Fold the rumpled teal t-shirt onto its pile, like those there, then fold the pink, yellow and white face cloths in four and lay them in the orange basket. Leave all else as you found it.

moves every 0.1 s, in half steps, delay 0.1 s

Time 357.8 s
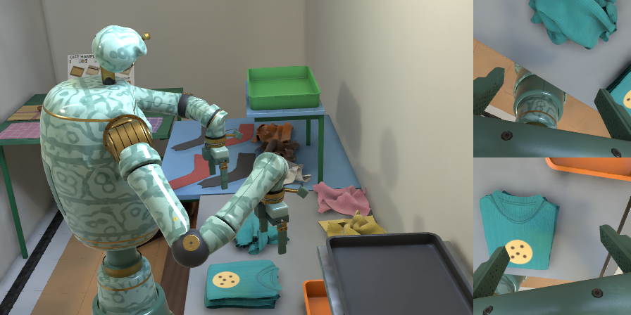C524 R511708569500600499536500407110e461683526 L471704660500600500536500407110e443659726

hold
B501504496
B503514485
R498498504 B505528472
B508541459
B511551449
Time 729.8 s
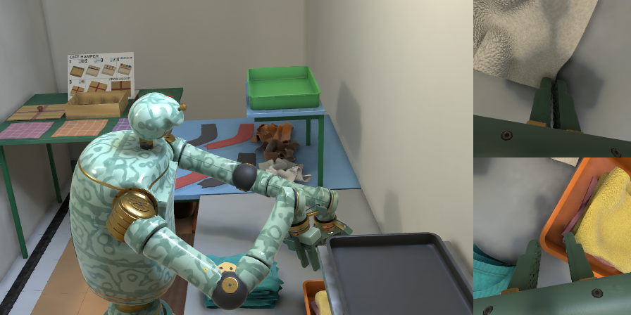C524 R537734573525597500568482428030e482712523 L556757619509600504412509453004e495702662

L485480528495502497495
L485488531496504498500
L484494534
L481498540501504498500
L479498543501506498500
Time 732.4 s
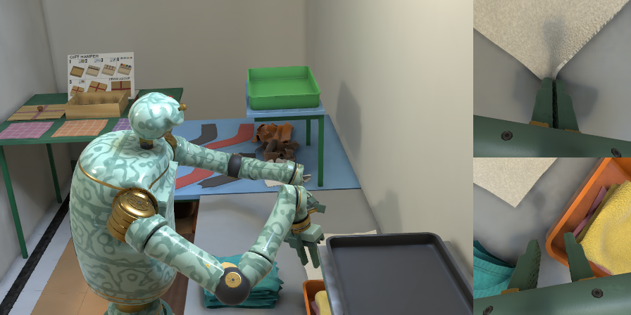C524 R538734579523597501578482440030e485709526 L539754658514599500408513463003e484714710

R501508535494470506500
R501508532494470506500
R501508532494470506500 L500498500
R502510530493470505500e513494523
R502514526493470505500e511494522
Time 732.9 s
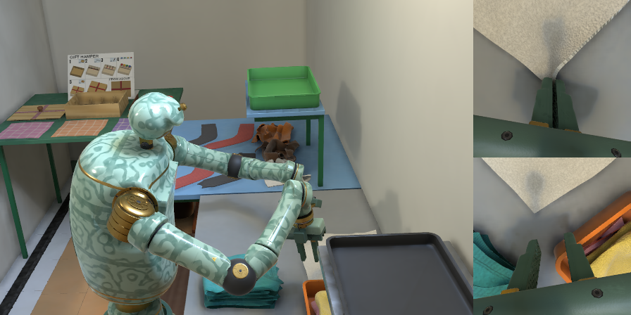C524 R539736587517599501591485462030e487709533 L539754658514599500408513463003e484714710

R501514523494470506500
R499518522497472505500
R500526521498474504500
R503534520498476504500
R502540517498478504500
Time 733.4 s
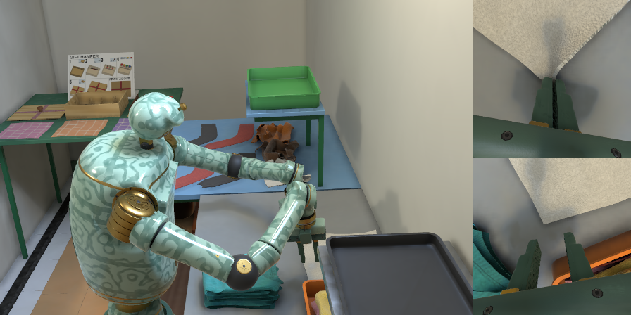C524 R539742593512599500599488488030e489711540 L539754658514599500408513463003e484714710

R500546516498478504500
R500548513498478504500
R501530507499486502500
Re495512509
hold
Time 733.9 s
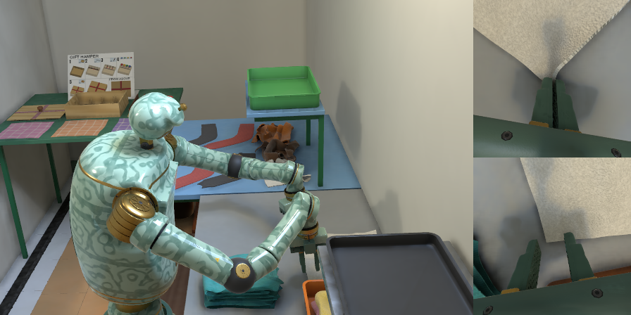C524 R540752596508600501600492505030e487717546 L539754658514599500408513463003e484714710

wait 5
R500498500
hold
hold
hold
R499512502
R498524504
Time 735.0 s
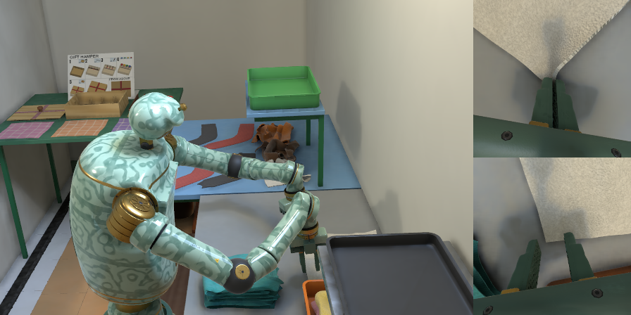C524 R540752596508600501600491505030e487718546 L539754658514599500408513463003e484714710

R498528504
R498524504
R499518502
R497516501
R498514499
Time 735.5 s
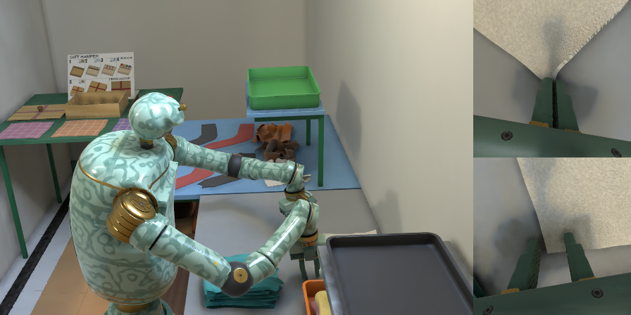C524 R540759597508600501600492505030e485721548 L539754658514599500408513463003e484714710

R498510499
R500504500
hold
hold
R502504501500500500494
R504504500500500500489
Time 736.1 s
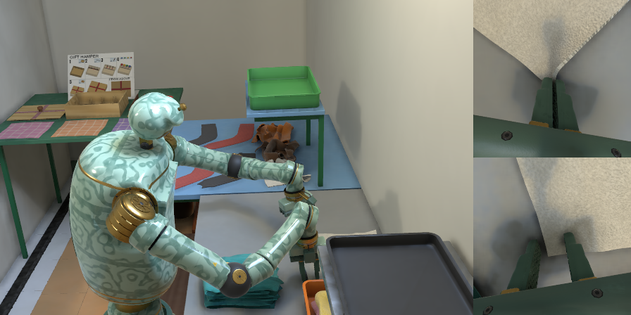C524 R539760597508600501600492505030e484722548 L539753658514599500408513463003e484714710

R504504500
R504504500500500500493
hold
R503504499500500500495
R503504499
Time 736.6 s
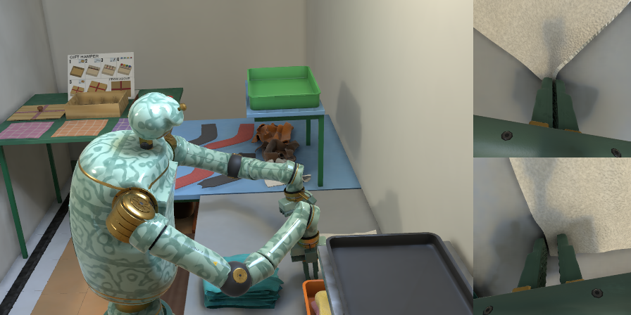C524 R541760597509600501599491505014e485722548 L539753658514599500408513463003e484714710

R504504497
hold
hold
hold
R500504500500500500496
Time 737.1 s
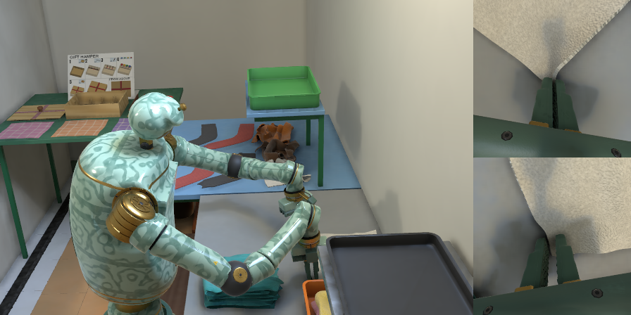C524 R541760597509600501599491505011e485722549 L539753658514599500408513463003e484714710

R501504498
hold
hold
R499506497497500501500
hold
hold
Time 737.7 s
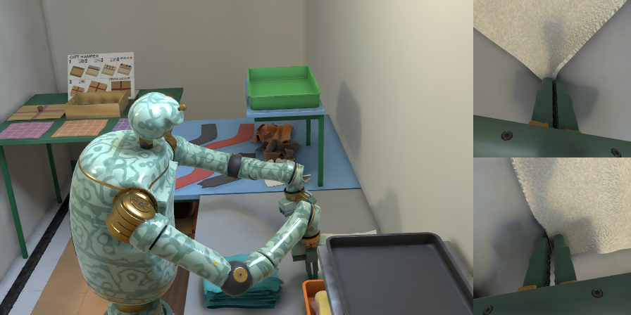C524 R541760597509600501599491505007e485721549 L539753658514599500408513463003e484714710

hold
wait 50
R495482497500502500500 L497488501503514499500
R490458497499502497500 L493476501504526500500
R485446499500502496495 L489468503504532500500
R481444501500502496500 L485468503504532500500
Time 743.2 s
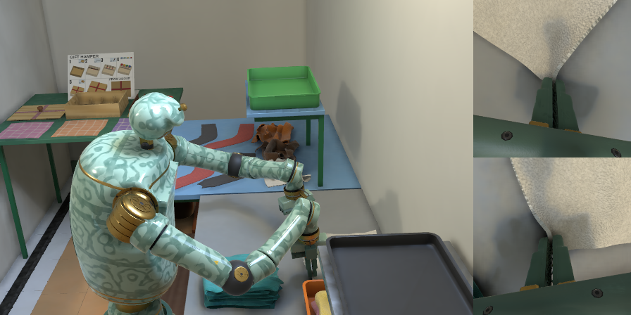C524 R541756597510599501599490505004e486720547 L538751658514599500405513472003e485713711

R479450500500502496500 L482470504504530500500
R479456500499502497500 L482472504504528500500
R477460501 L479472505504518500500
R473462504500500500500 L475474504502506501500
R470466504e512464474 L472472505
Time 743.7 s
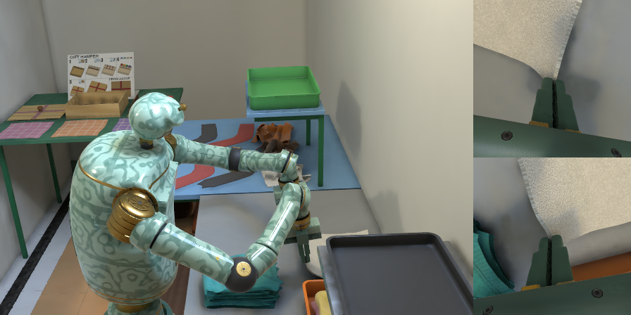C524 R535743597514599500599486503003e488714542 L534743659514599501401514497003e485708714

R466468504 L467474507
R463470505 L462474507
R461472508500498500500 L459474507
R458476509 L455474507e489482524
R454478509 L451476510499498502500
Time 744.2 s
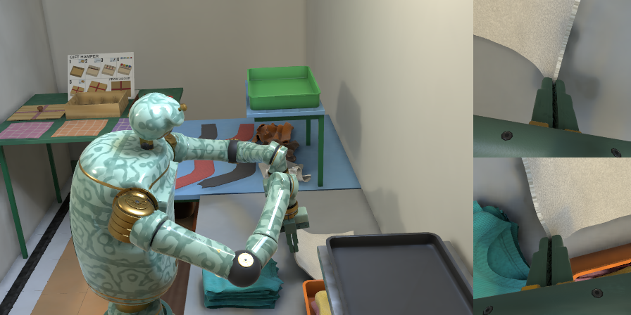C524 R527735599514599501599486504003e491705536 L525737661514599501401514497003e484702721

R451482510 L449476511
R454486509 L450478509
R470492504499498502500 L468486505
L487494502
hold
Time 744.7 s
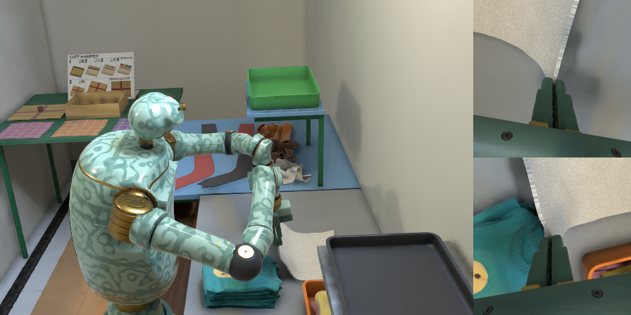C524 R516731601514599501599486504003e492699534 L513731663514599501401514496003e481697727

R500498500
hold
hold
R497498501 L498498499
R486492501 L489492499
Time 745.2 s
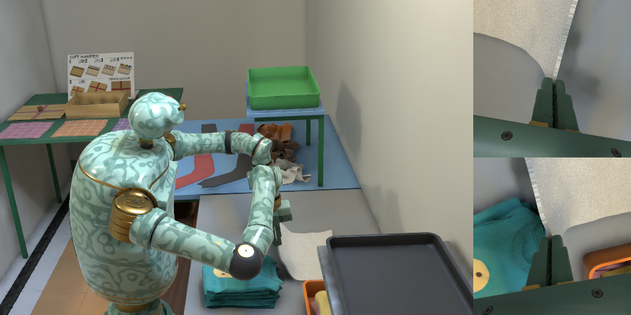C524 R516731601514599500599486505003e492699534 L513731663514599501401514496003e481697727

R477486501501502498500 L481486501500502500500
R478486499 L483486502
R489492499499502502500 L493492501500504500500
R504498497500502504500 L506498497501504503500
R517502498500502504500e501508507 L520502497502502505500
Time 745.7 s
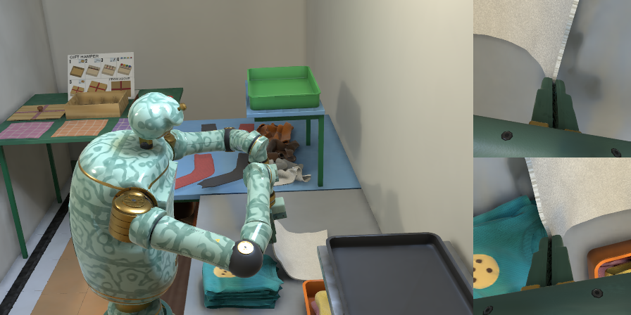C524 R512729601513599500599487503003e492695533 L510729663514599500401514498003e481694728

R534504496500502504500e500514512 L537504495501502507500
R551508494500502504500e501516514 L554506493499502506500
R571510491502502505500e502518522 L573512492500502504500
R576514489500502504500e503520529 L580514491500502504500
R549510493 L553510495
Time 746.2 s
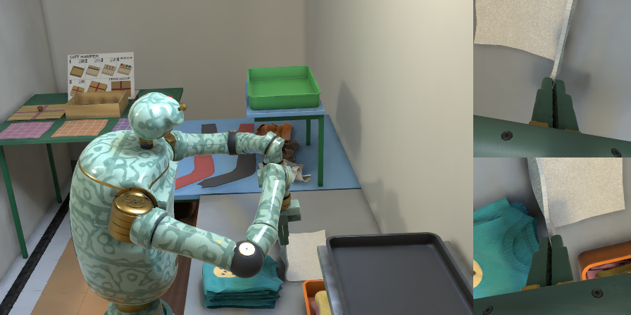C524 R523730600508600500600492502003e492699536 L522730662507600500400507499003e485696722

R517504498
R500498500501500498500 L500498500
hold
hold
hold
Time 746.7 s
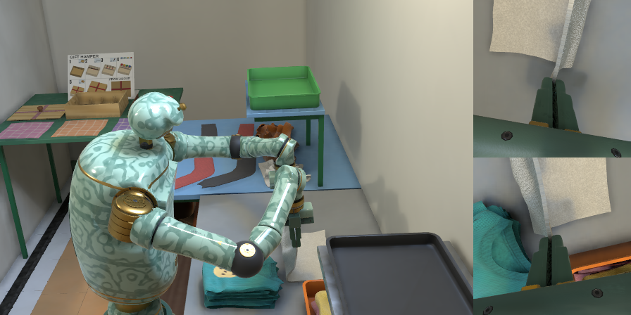C524 R529732599507600500600493501003e493700539 L529732661507600500400507499003e487698718

hold
hold
hold
hold
hold
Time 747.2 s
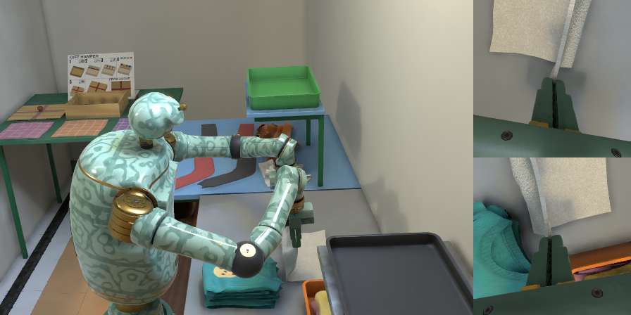C524 R530732599507600500600493501003e493700539 L529732661507600500400507499003e487698718

hold
hold
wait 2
R532510499499502502500 L532510499501502503500
R564522499500502504500 L567522498e519526453
R572530498500502504500 L574530497500502504500
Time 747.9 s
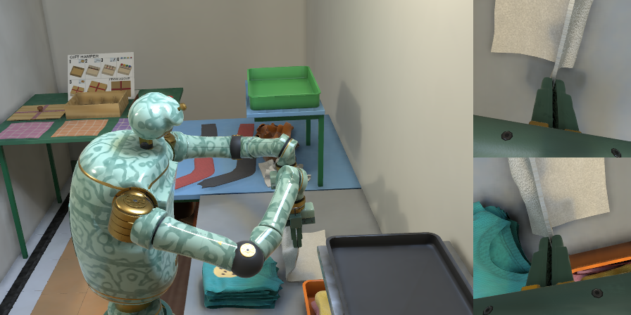C524 R532732599506600500600494501003e493701540 L531732661506600500400506500003e488698716

R561530497501504503500 L563530498
R547528498 L550526500500502500500
R538528498500502500500 L539530499502502501500
R532530499499500502500 L535532499501502503500
R528532499499500502500 L530530498
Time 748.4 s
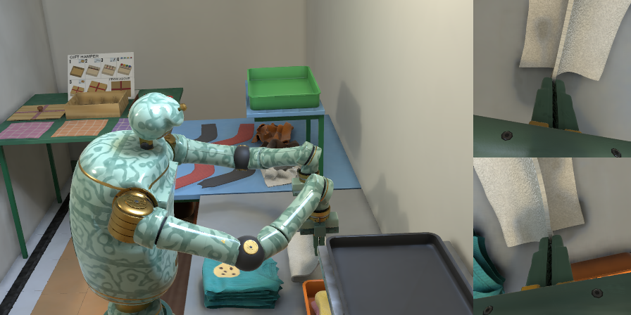C524 R547740598502600500600498499003e494704552 L548741661502600500400502501003e492704703

R523530499 L523528499499502502500
R521528500500502500500 L518528501
R519526499 L516528500502500501500
R516526500501500503500 L516526500502500501500
R513526498 L514524499
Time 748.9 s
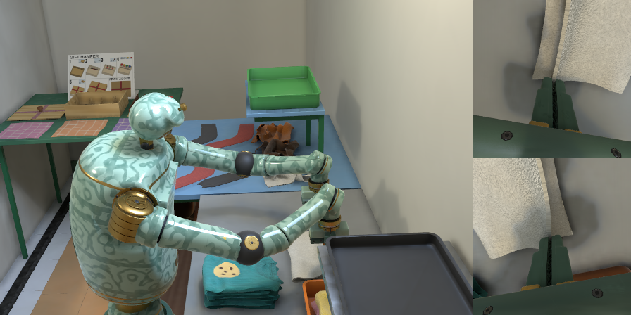C524 R554749598500600500600500498003e494705559 L554749661499600500400499502003e493706696

R510524499 L511524501
R507522499 L506522501500500500500
R504520500 L504520500501500503500
R502512501 L503512499
hold
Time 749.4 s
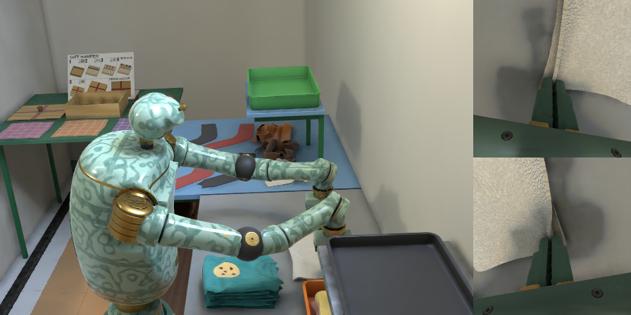C524 R556755598499600500600501499003e494704563 L557755661498600500400498501003e494707691

R500498500499502502500
hold
hold
hold
R498498499500500500510 L497500501500500500510
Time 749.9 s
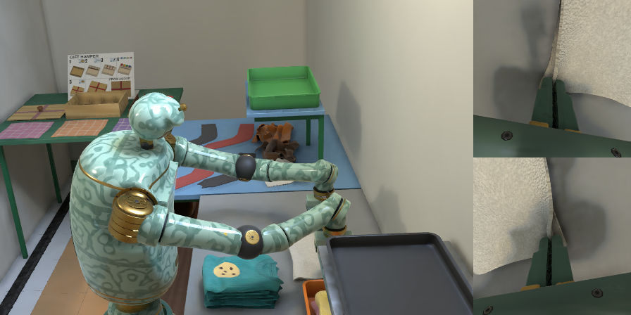C524 R557756598498600500600502498003e494704564 L557756660498600500400498501003e494707691

R498498499500500500508 L499500502500500500509
R500500500 L500500500
hold
hold
hold
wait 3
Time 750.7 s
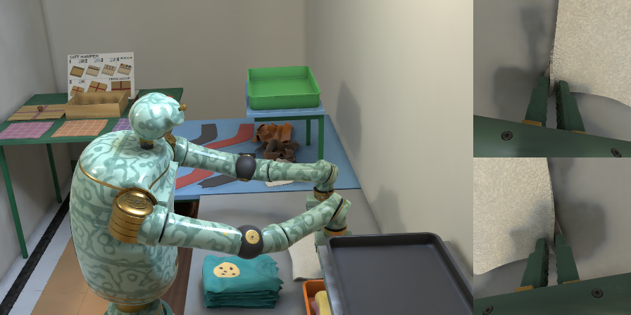C524 R557756598498600500600502498011e494704564 L557756661498600500400498501012e494707691

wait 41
R498498499500500500511 L500498500500500500511
hold
R500498500
hold
hold
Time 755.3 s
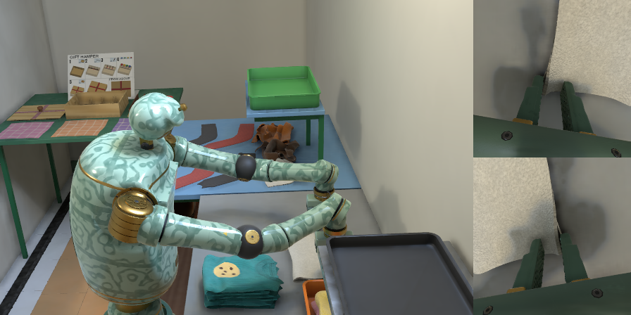C524 R557756598498600500600502498022e494703564 L558756661498600500400498501023e494707691

R500496500501500498503 L500496500
R506480501 L507478499500500496503
R512464500500500496503 L512460500499500493505
R512458500499500493500 L511458501499500493500
R507462499499500493500 L507466499499498493500
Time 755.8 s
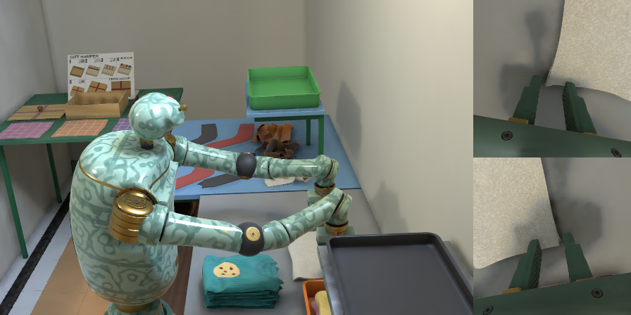C524 R559750598501600500600499498028e495701563 L560750661501600500400501501028e495705692

R500466496499506493500 L504474497497486496500
R493470492501514494500 L496482500497472501500
R484474484503516495500 L489486499497464501500
R477474479503516495503 L487488500497464501503
R473476474500516496500 L485490499496464503500
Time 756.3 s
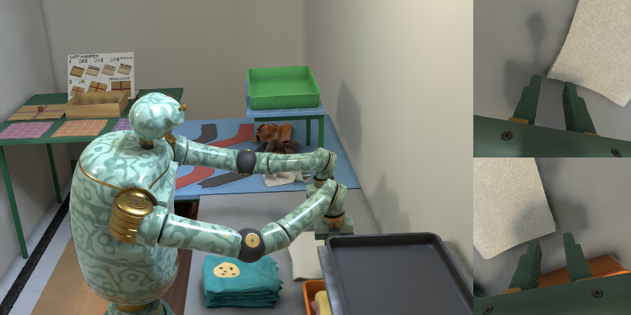C524 R557742595508600501599492487031e494703555 L559745660503600499403503478031e495704694

R471476470500516496500 L483490498495464502500
R468480467502516496500e488516450 L482490499496464500500
R466482466502516496500e487514449 L480494498497464501500
R466484466502516496500 L482496499496464503500
R468488467502518496503 L483496498495464502503e493506512
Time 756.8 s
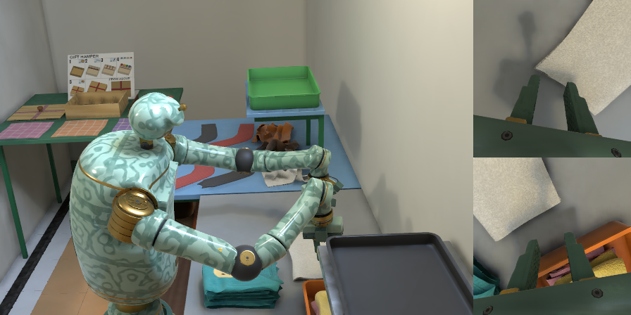C524 R550737588513599500596488474031e492707544 L555743660503600496414501449031e494704699

R470488468501518498500 L485498499496466503500
R472488469503518499500 L485498499497466505500
R474490468503518499500 L486502497497466505500
R474490468503516499500 L488504498495466504504
R473490467503516499500 L485506499495466504500
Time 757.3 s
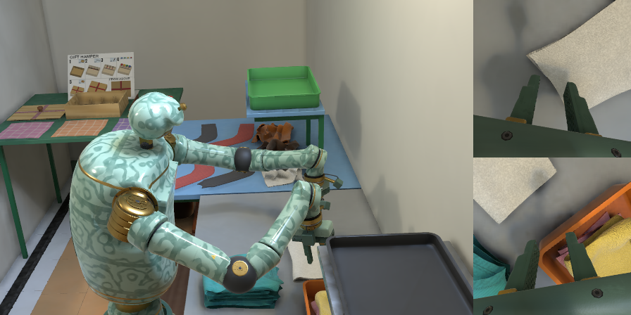C524 R542734579516599500590485458034e488706531 L551743659502600494435497424031e492704702

R474490465504518497503 L485506499498466504500
R474492465504518497500 L486506497498466504500
R474492465503518499500 L486508497497466505500
R474492463503518499500 L487512500497466505500
R474492463503518499500e475500462 L488514498495466504503
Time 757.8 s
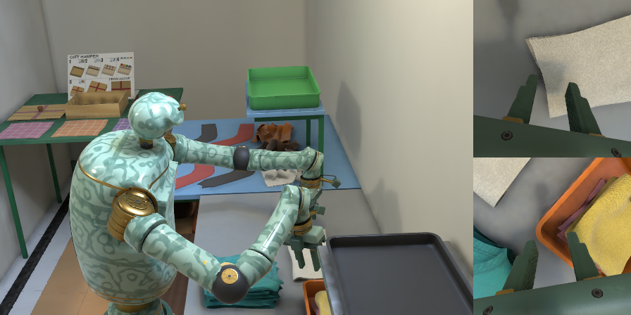C524 R535732570518598500581485444037e483704519 L547746659500600491462492408035e491705705

R474496461504518497500 L486514497495466504500
R474496461504516497503 L486514497497466505500
R475496459503516499500 L488516498498466504500
R475498462503516499500 L489518496498470504500
R484498475503512499500 L492512498498482504500
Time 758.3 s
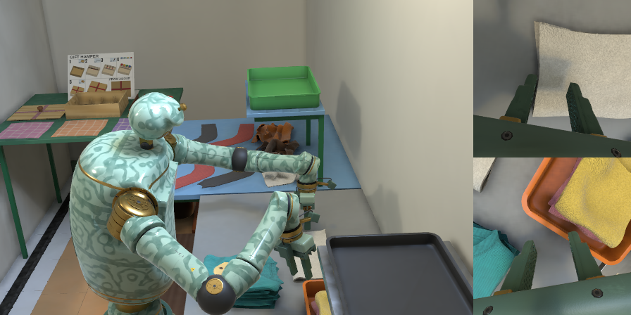C524 R529731559521598500571485431040e475703508 L544750658500599489494489401038e489707708

hold
L499498502498498499500
hold
hold
hold
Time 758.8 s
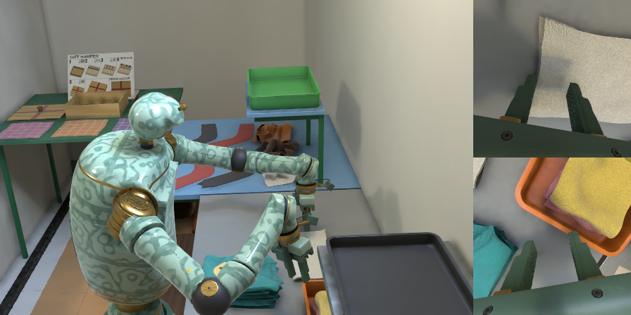C524 R527731557521598500568485428040e473703505 L543751658500599488500488401038e488707709

L499510502
L499520502
L499524502
L499522502
L499518502
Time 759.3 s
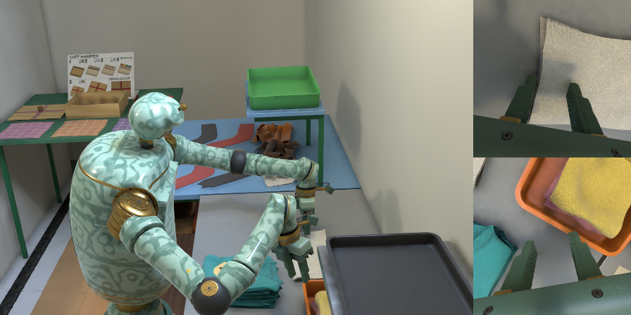C524 R528731557521598500568485429040e473703505 L543755658500599488499488401038e488709709

L499514502e496514495
L499512502
L498512499
hold
hold
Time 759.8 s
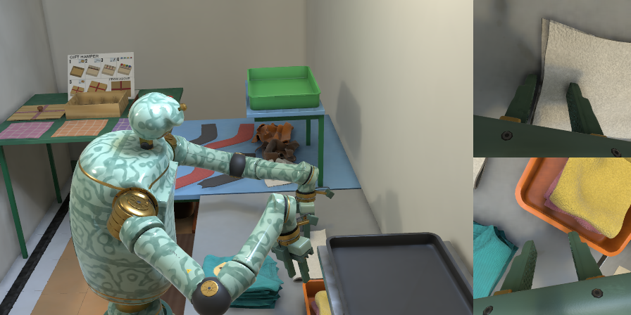C524 R527731557521598500568485429040e473703505 L543759658500599487499487401038e486712708

hold
L499502497502500501492
L498502495502500501490
L498502492500500500490
L498504492500500500490
L499504493
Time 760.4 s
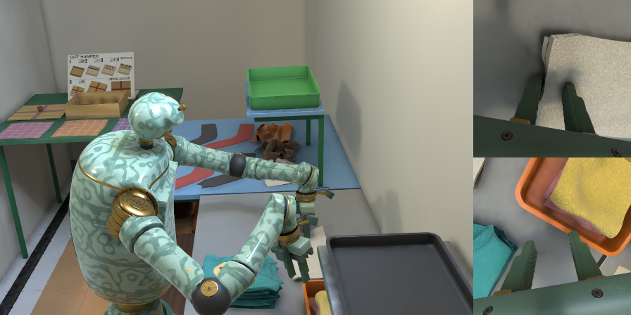C524 R527731557521598500568485429040e473703505 L543759657500599488500488401026e487712707

L499504493502500501493
hold
L497506496500500500496
L498506495
hold
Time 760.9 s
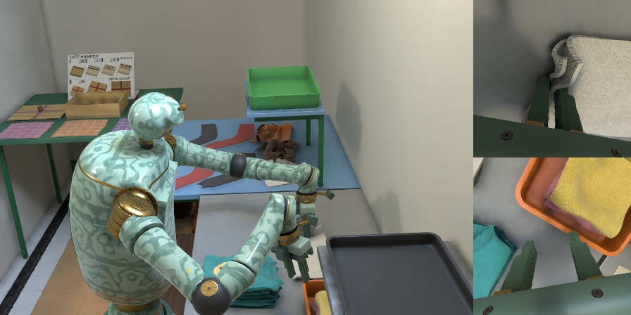C524 R527731557521598500568485429040e473703505 L543758656500599488500488401008e487712706

R500500500
hold
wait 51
L498492495503500499500
L499476490
L499464486503500499500
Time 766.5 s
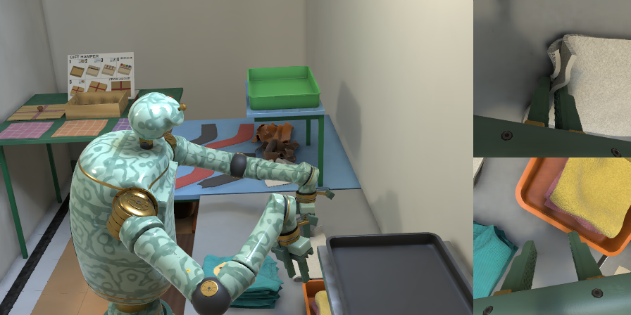C524 R527731557521598500568485429040e473703505 L543757655500599489500489401008e488712706

L498460483
L498460478504500502500
L499460477504502500500
L499460472504500500500
L499458468504500500500
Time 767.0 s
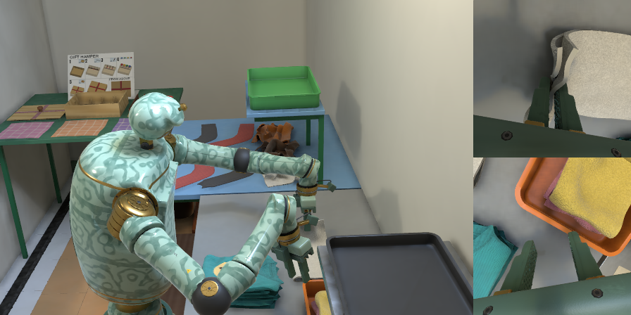C524 R528731557521598500568485429040e473703505 L543746649500600492499492400008e492704702

L500456459505500498500
L500456454504500497500
L500462450504500497500
L497470446505500498500
L498480442505500498500
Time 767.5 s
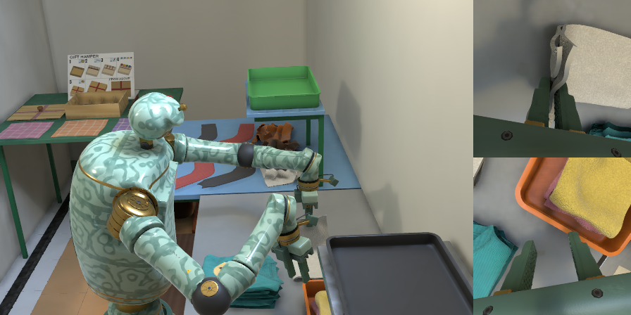C524 R527731557521598500568485429040e473703505 L543736638501600496499496400008e496697694

L499488440504500497500e508492443
L498494437504500497500
L498498437504500497500
L499502440505500496500
L498510444
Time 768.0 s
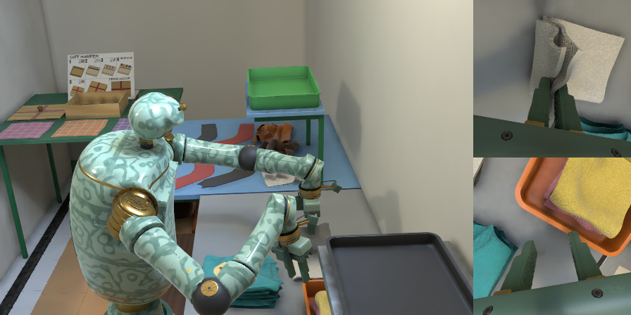C524 R528731557521598500568485429040e473703505 L543734621503600500499500400008e499693679

L498520449502500496500
L499528452504500497500
L499532456504500497500
L499532461
L499530468502500496500
